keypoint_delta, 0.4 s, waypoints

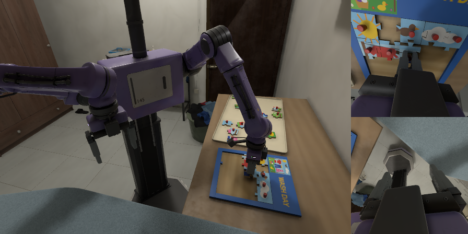R -196 354 439, 0 100 0, -84 0 -54, 94. L 267 607 581, 0 100 0, -37 0 -93, 11. Base. Camera 649, -3 50 86, 100 7 0

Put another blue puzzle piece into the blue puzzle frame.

R500500500 L501504500504501510496501489 B500500500
